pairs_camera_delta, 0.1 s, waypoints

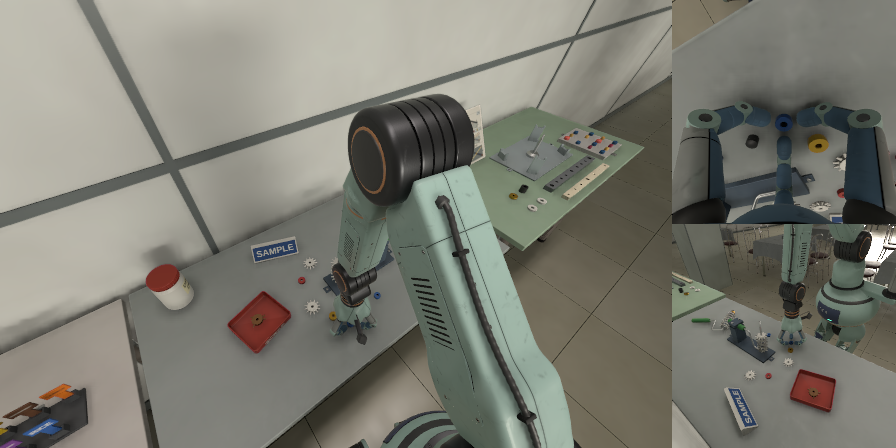R 41 280 767, 1 69 72, -95 -21 21, 32, tips 0 -25 132, 21 12 132, -20 12 132. Base. Camera 755, 0 -69 -73

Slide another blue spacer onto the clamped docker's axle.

position x=+0 y=+4 z=+5 rotation rx=+0.1 ry=-0.6 rz=-0.6 thumb thumb_x=+0 thumb_y=+0 thumb_z=+0 index index_x=+0 index_y=+0 index_z=+0 middle middle_x=+0 middle_y=+0 middle_z=+0 | base forward=-1 left=+0 turn_left=+0.0
